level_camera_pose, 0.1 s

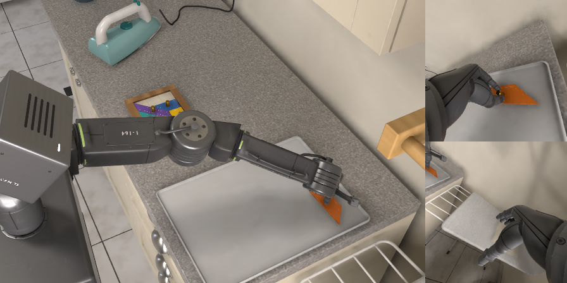R 221 753 260, 0 100 0, 93 0 37, 81, tips 13 -10 103, 18 89 104, 3 90 105, -11 90 102, -24 88 86. L 291 999 738, 0 100 0, -47 0 -88, 3, tips 12 -27 104, 13 -48 106, 5 -37 62, -8 -34 55, -18 -32 50. Base. Camera 1937, 0 73 68, 100 0 0
R555688315500600500593500537081t500500500i500500500m500500500r500500500l500500500 L573750434500600500453500412003t500500500i500500500m500500500r500500500l500500500 B500500500

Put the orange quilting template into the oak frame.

L573749434500600500453500412000t501493498i501507498m500500497r500500498l500500498
